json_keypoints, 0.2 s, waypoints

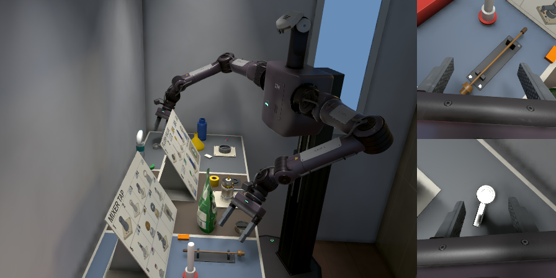R 543 -490 98, 40 24 -88, 49 -87 -1, 60. L 445 414 108, 66 27 -70, 37 -93 0, 90. Base. Camera 814 1282 860, -27 -87 -41, -96 28 4
{"right": {"points": [494.4, -518.9, 203.5, 523.1, -455.5, 97.9, 562.5, -525.1, 97.1]}, "left": {"points": [366.0, 382.3, 192.6, 465.6, 362.9, 108.1, 424.4, 465.4, 108.2]}, "base": [0.0, 0.0, 0.000]}

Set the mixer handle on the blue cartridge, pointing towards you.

{"right": {"points": [509.5, -508.1, 172.8, 538.3, -444.7, 67.2, 577.7, -514.4, 66.5]}, "left": {"points": [365.5, 383.6, 192.9, 464.8, 362.7, 108.3, 424.6, 465.6, 107.8]}, "base": [-0.1, 0.2, 0.000]}
